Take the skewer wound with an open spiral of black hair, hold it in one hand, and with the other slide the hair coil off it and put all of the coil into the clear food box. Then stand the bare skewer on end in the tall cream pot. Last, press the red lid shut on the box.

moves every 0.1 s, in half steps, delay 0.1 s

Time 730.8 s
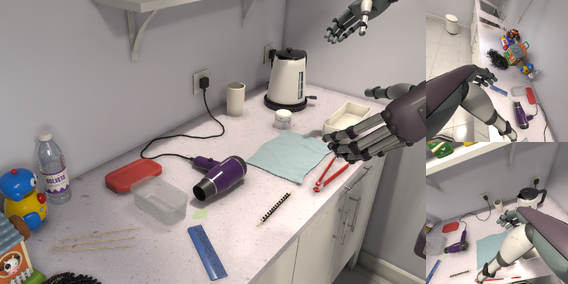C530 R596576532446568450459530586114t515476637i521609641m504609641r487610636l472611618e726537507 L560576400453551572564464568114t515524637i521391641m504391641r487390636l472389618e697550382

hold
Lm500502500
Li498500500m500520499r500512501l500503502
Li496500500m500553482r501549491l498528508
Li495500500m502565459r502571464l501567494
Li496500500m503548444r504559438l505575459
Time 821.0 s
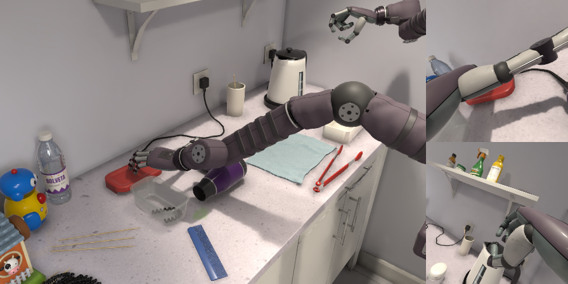C530 R608594596432573499431436532008t516524622i516560623m507535579r491532570l478532562e675545503 L459673488469591529584540464104t640496537i522381638m504373640r486379634l473402621e576589441

hold
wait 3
L502500500
hold
hold
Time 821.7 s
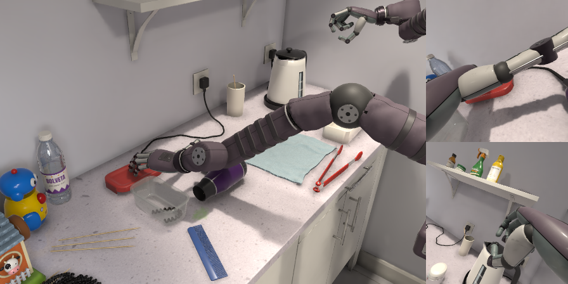C530 R608594595432573499431436532008t516524622i516560623m507535579r491532570l478532562e675545503 L459674489469591529584540464104t640496537i522381638m504373640r486379634l473402621e576591442

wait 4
L502500498
L502502498
L502504498
L502504498
L502504500m499500501r500501500
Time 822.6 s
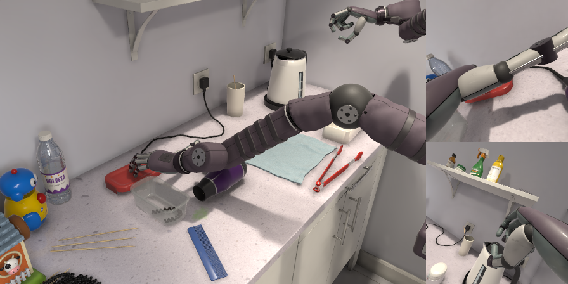C530 R608594595432573499431436532008t516524622i516560623m507535579r491532570l478532562e675545503 L459675489469591529584540464104t640496537i522381638m504373640r487378634l473402621e576591442

L504504500r500502501
L504504500m498501501l499501500
Lr499503501
Lm498502500r499503501
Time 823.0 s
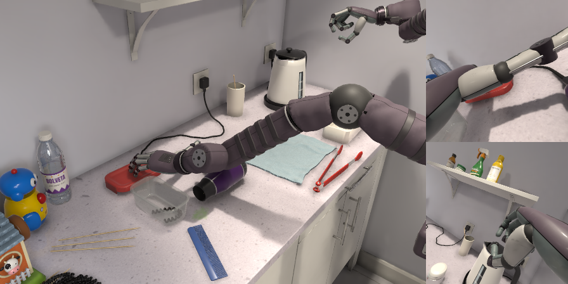C530 R608594596432573499431436532008t516524622i516560623m507535579r491532570l478532562e675545503 L459675489468590529584541464104t640496537i522381638m504372640r487378634l473402621e576591442

Lm499503500r499504501
Lr500503502l500501500
Lm500502500l501501500
Lm501502501r501503501
L514506501m502501501r501503501l501500500
L528506506500498498500r501502500
L539506511m501501502l500499500
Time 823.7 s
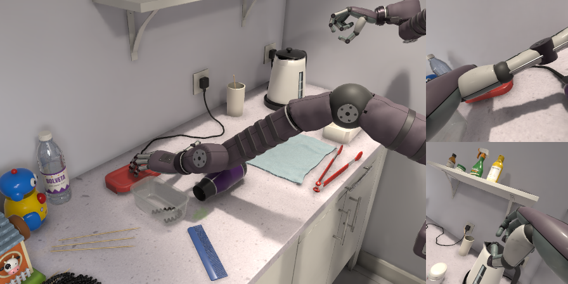C530 R608594595432573499431436532008t516524622i516560623m507535579r491532570l478532562e675545503 L459675489468590529584541464104t640496537i522381638m505373640r487378634l473403620e576591443

L545506515500496498500l499499500
L547506518500494496500m499502502r500504501l499500501
L549506520498490496500m498504501r499505501l499501501
L548506522498486496500m498506500r499505502l499503501
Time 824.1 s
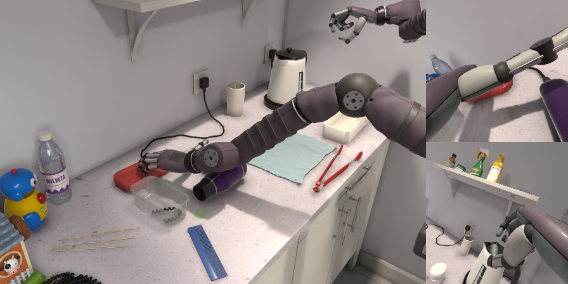C530 R608594595432573499431436532008t516524622i516560623m507535579r491532570l478532562e675545503 L466675491467590529585542467105t640496537i522381638m504371640r487378634l472401621e581588448

L548508526498482496500m499504499r499505502l500504501
L544510529498476496500m500504499r499505503l501505500
L540510531498470496500m501504500r500505503l502504500
L534508533498466496500m502504501
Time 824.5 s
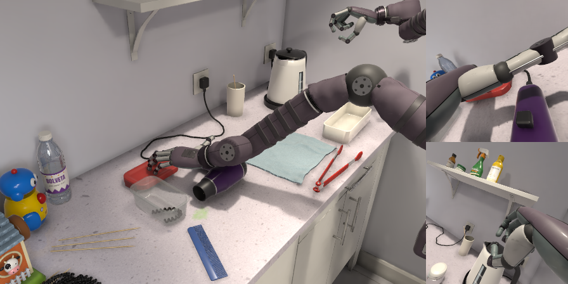C530 R609594596432573499431436532008t516524622i516560623m507535579r491532570l478532562e675545503 L473675495464590525588542477104t640496537i522381638m503374639r486378634l472403621e590587461

L528508532498466496500m502503503r502507503
L522508530500466496500m502503504r502508502l501502501
L518508527500464496500m500505505l500501501
L516508527500464496500m499504504r501507501l500499501
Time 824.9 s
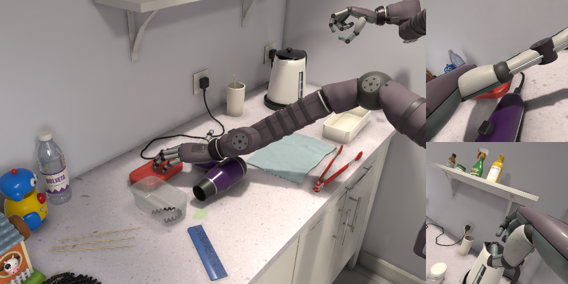C530 R609594596432573499431436532008t516524622i516560623m507535579r491532570l478532562e675545503 L476675499460590517591542495104t640496537i522381638m506373640r488378635l473403621e603598478

L514510525500464496500m497505503r499506501l500499500
L510510523500464496500m495506501r498505500l500499500
L508510521500464496500m494503499r497504500
L507510519500464496500m495500497r497502501
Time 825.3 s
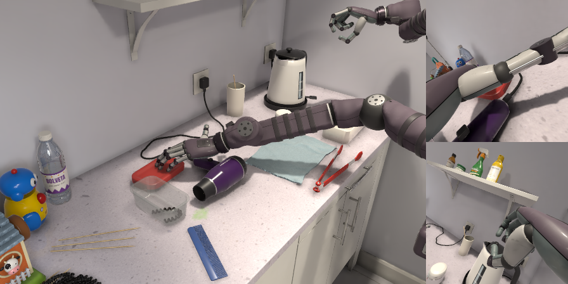C530 R609595596432573499431436533008t516524622i516560623m507535579r491532570l478532562e675545503 L478675503457590509590542514104t640496537i522381638m503372641r486380634l473402621e613617488

L505510514500464496500m497500497r498501502
L503508512502464496500m500502498r500502503l500501500
L501508510502464498500i500501500m503505501r502504504l499502499
L501508508502468498500m507506503r504506504l499501499
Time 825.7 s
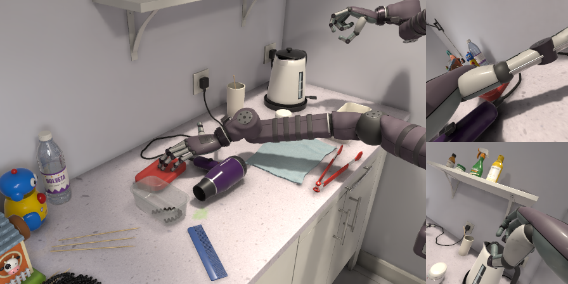C530 R609594596432573499431436533008t516524622i516560623m507535579r491532570l478532562e675545503 L478675506457590500585541532105t640496537i522381638m501372637r485376634l473401621e614629488

L502508506500472498500i500502499m508507505r504509504l499502499
Lm507506505r502510503l499504501
L502508500502490496500m503506505r499507501l499505502
Li500499500m498504504r495502499l499505503
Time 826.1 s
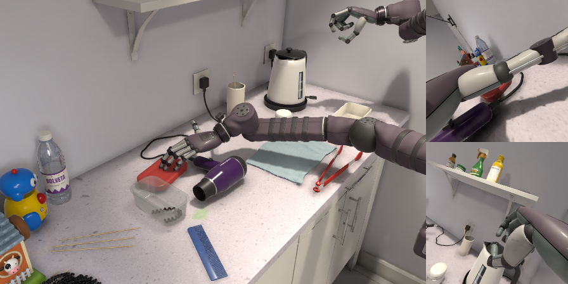C530 R609594596432573499431436532008t516524622i516560623m507535579r491532570l478532562e675545503 L478675507456590493580542543102t640496537i522383637m509374641r490379636l472402620e609633485

Li500498501m494503502r493499497l500505503
Lm490503499r492498496l501505503
Lm490499497r495497497
L500490496502500498500m489496495r502499500l502506502
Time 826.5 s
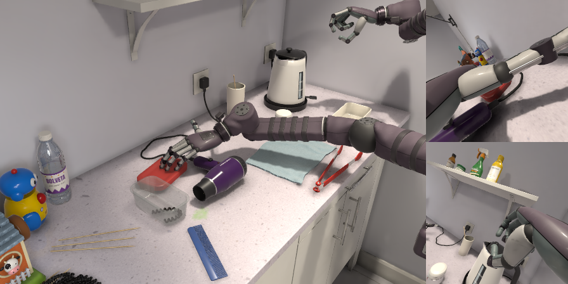C530 R609595596432573499431436533008t516524622i516560623m507535579r491532570l478532562e675545503 L478675507456590492579542543104t640496537i522381638m503373641r482379632l472401622e608633484

L500476494504500496500m494497496r505500502l501505500
L497462488505508492500m502500497r505501502l501500499
L496456478505520488500m507502501l500495497
L493456465501534484500m507502503l500496498
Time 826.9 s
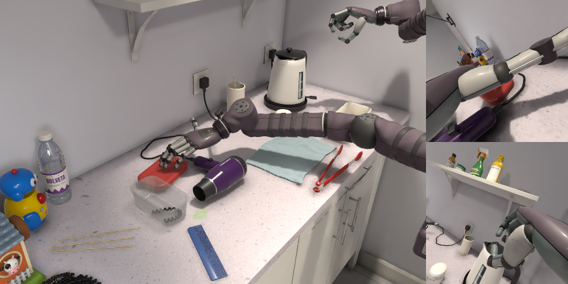C530 R608595596432573499431436532008t516524622i516560623m507535579r491532570l478532562e675545503 L478671506459591494582540542105t640496537i522381638m498371636r486378634l473405622e608630485

L491460457501546482500m504502503
L488460451500554480500
L486460449500558478500l500500501
L482464452500560478500
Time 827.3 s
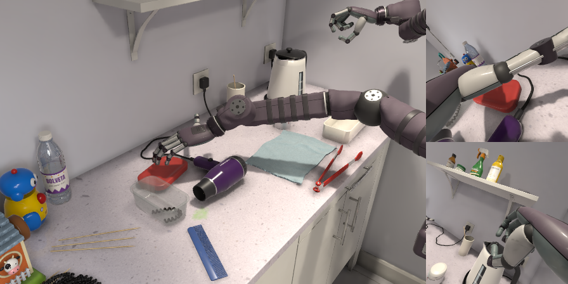C530 R609594596432573499431436532008t516524622i516560623m507535579r491532570l478532562e675545503 L476665499469595504594530518104t640496537i522381638m503373639r486379634l473402620e608612485

L473474460500560478500
L464480467500556480500
L458484473499552482500
L460486477501548484500
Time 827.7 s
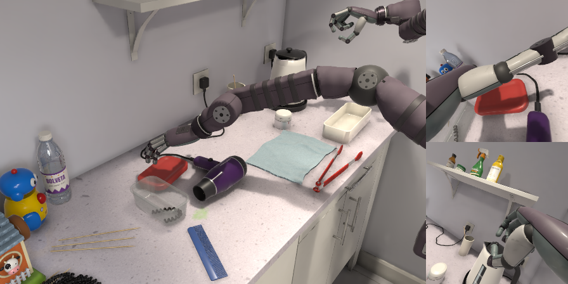C530 R609594596432573499431436532008t516524622i516560623m507535579r491532570l478532562e675545503 L472662494485598511597517484104t640496537i522381638m504373639r486379634l473402621e595590468

L464492477501542484500
L467494479501536486500
L473496482501528488500
L481500485501520492500
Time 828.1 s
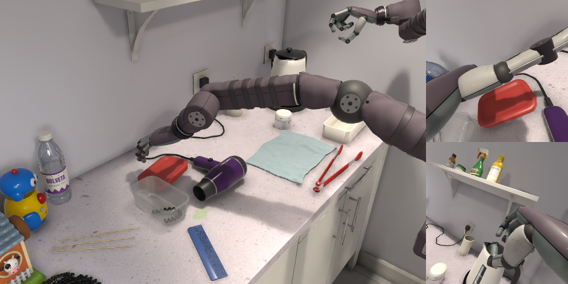C530 R608594596432573499431436532008t516524622i516560623m507535579r491532570l478532562e675545503 L466660491497599514592509461104t640496537i522381638m504373639r486379634l473402621e580593452

hold
L500500494
hold
hold
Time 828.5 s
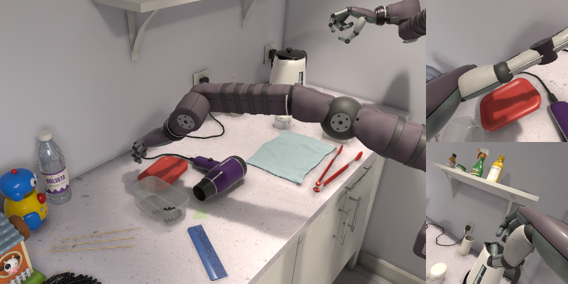C530 R608594595432573499431436532008t516524622i516560623m507535579r491532570l478532562e675545503 L464660490500599514589506455104t640496537i522381638m504373639r486379634l473402621e575601447

hold
L502498498
hold
Lt499503505i500501500
Lt488515535i501503501m501503501r500511503l499502500
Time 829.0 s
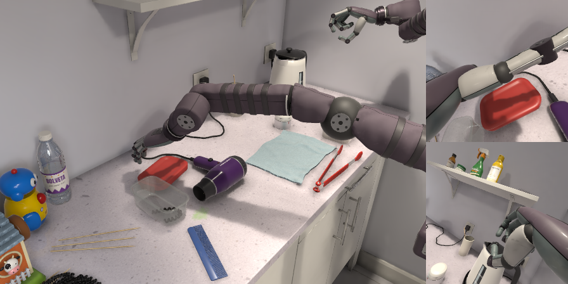C530 R608594595432573499431436532008t516524622i516560623m507535579r491532570l478532562e675545503 L464660489500599514589506455104t640496537i522381638m504373639r486379634l473402621e575601446

Lt463526565i501506501m502509501r501543500l498523500
Lt431526578i501508502m502514501r503578472l501555485
Lt402514563i501506502m502513500r504573445l505562455
Lt417502534m501508500r504541445l505539446
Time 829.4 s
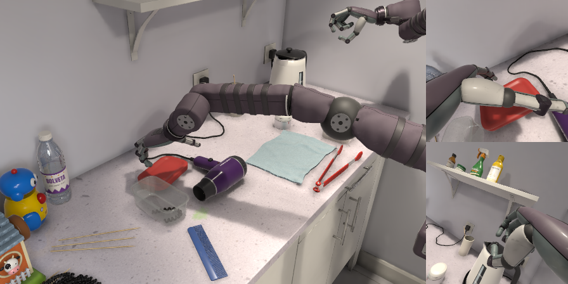C530 R608594596432573499431436532008t516524622i516560623m507535579r491532570l478532562e675545503 L464660489500599514589506455114t587526615i523388640m506385641r489446620l473446614e575601446

hold
Ll502498486
Lt491499500r500500493l501499495
Lr500499494l501499497
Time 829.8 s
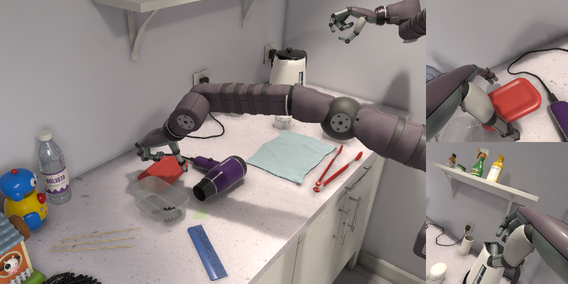C530 R608594596432573499431436532008t516524622i516560623m507535579r491532570l478532562e675545503 L464660489500599514589506455114t520525637i524390641m506390640r492469576l477469565e575601446

Lt498500500
Lt499500500
hold
hold
Lt502500500
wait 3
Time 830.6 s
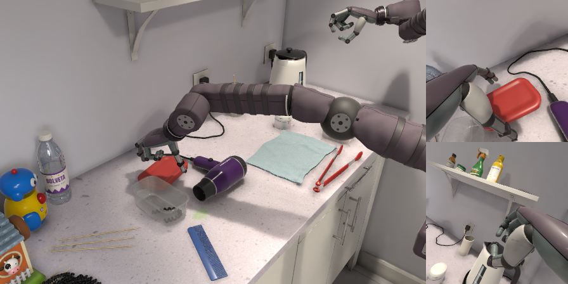C530 R608594596432573499431436532008t516524622i516560623m507535579r491532570l478532562e675545503 L464660489500599514589506455114t517524637i524390641m506390640r492468570l478468563e575601446

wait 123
L500508506
L497518512498498502500
L497530512
L499530508498496504500
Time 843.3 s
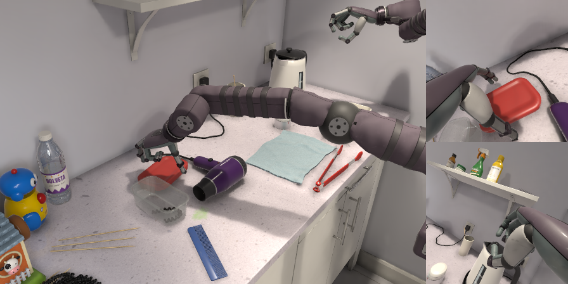C530 R608594595432573499431436532008t516524622i516560623m507535579r491532570l478532562e675545503 L464663491500599513589506455114t517524637i524390641m506390640r492468570l478468563e574604447

L502530502
L504526500
L502518500500500500500
hold
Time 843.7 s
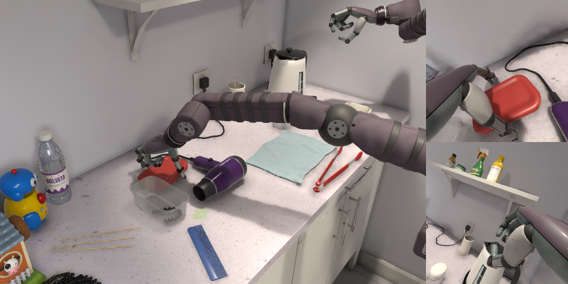C530 R608594595432573499431436532008t516524622i516560623m507535579r491532570l478532562e675545503 L463668491498599513590507457114t517524637i524390641m506390640r492468570l478468563e574606448

hold
hold
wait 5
Lt498492502i500505500m500505500
Lt498489503i500512500m500512500
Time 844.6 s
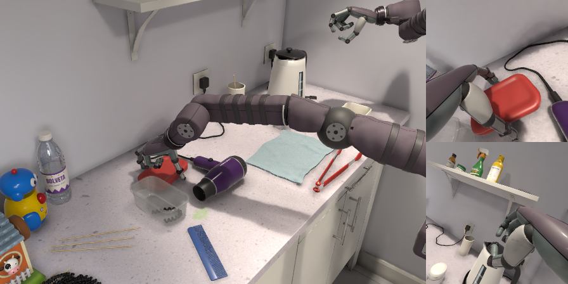C530 R608594596432573499431436532008t516524622i516560623m507535579r491532570l478532562e675545503 L463669492499599513590507456114t517524637i524390641m506390640r492468570l478468563e574608448

Lt498490502i500511500m500512500
Lt499494501i500511500m500511500
L504498498i500504500m500505500
Lt500498501i500501500m500502500
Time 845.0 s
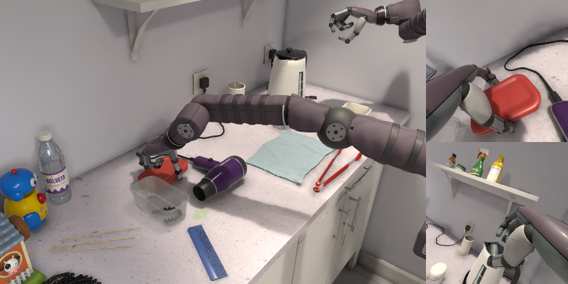C530 R608594596432573499431436532008t516524622i516560623m507535579r491532570l478532562e675545503 L463669492499599513590507456095t515513640i524403641m506403640r492468570l478468563e574608448

Lt501482503i499508500m500508499r500499497l500500497
Lt501467503i499515500m500515498r500500496
Lt501464502i499518500m500518498l500500497
Lt501465501i499518500m500519498r500500496l500500497
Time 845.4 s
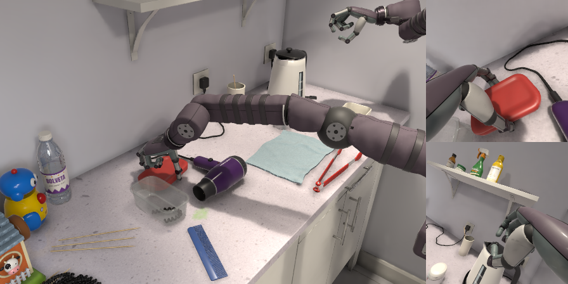C530 R608594595432573499431436532008t516524622i516560623m507535579r491532570l478532562e675545503 L463669492499599513590507456092t515511641i523404641m506404640r492468567l478468560e574608448

Lt501467501m500518498l500499497
Lt501469501i499517500r500499496l500499497
Lt500470502m499517499r500499497l500499497
Lt500471502i499516500m499516499r500499497l500499497
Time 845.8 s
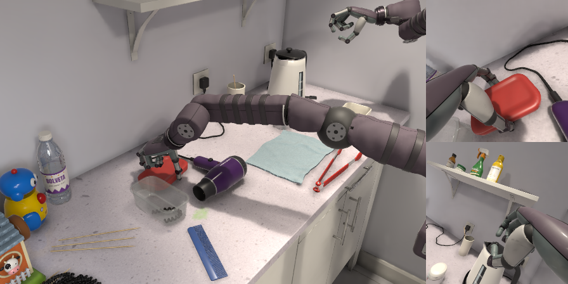C530 R608594596432573499431436532008t516524622i516560623m507535579r491532570l478532562e675545503 L463669492499599513590507456091t515511640i524404641m507404640r492467563l478467557e574608448

Lt500472502i499515500r499499497l500499497
L504490500t500473502i499514500m500515499r499499497
L506476504t500474502l499499498
L509456511r500498498
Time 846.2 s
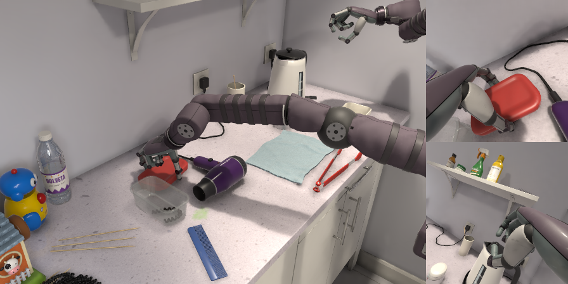C530 R608594596432573499431436532008t516524622i516560623m507535579r491532570l478532562e675545503 L463668492499599513590507457092t515511640i523404641m506404641r491465559l478466553e574608448

L513438515
L515422515500498500500
L515408507500494500500
L513410489500484500500
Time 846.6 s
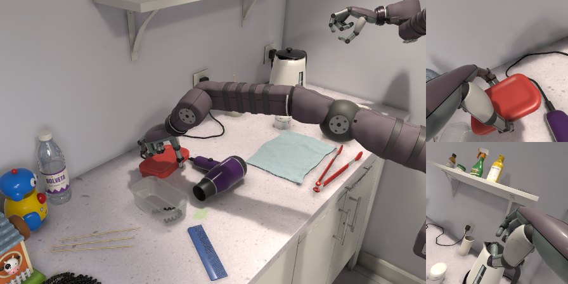C530 R608594596432573499431436532008t516524622i516560623m507535579r491532570l478532562e675545503 L465658494499599513590507457092t515511640i523404641m506404641r491464557l477465552e575604449

L513432467502470500500e533430519
L508456446502456500500
L507470436502450502500
L505476434502448502500
